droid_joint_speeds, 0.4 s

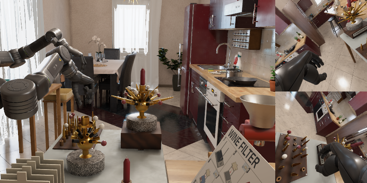R joints 76 36 -65 110 57 -81 29, 492 -85 1102, 12 -12 -99, 81 59 2, 27, tips 15 25 125, 24 68 126, 6 68 125, -10 40 66, -22 39 60. L joints 76 68 -50 107 74 -79 25, 490 334 1183, 9 -2 -100, -98 18 -9, 26, tips 15 -26 125, 21 -67 125, 4 -67 125, -12 -67 122, -28 -70 109. Torso joints 371. Base. Camera 397 -1275 1391, 26 94 -20, 96 -26 2

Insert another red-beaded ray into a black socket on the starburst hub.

[-0.02, -0.60, -0.48, -0.12, -0.61, -0.22, 0.39, 0.71, 0.000, 0.000, 0.000, 0.000, 0.000, 0.000, 0.000, 0.000, 0.000, 0.000, 0.000, 0.000, 0.000, 0.000, 0.000, 0.01, -0.01, 0.00, 0.00, 0.00, -0.01, 0.01, 0.73, 0.000, 0.000, 0.000, 0.000, 0.000, 0.000, 0.000, 0.000, 0.000, 0.000, 0.000, 0.000, 0.000, 0.000, 0.000, -0.002, 0.000, 0.000, 0.000]
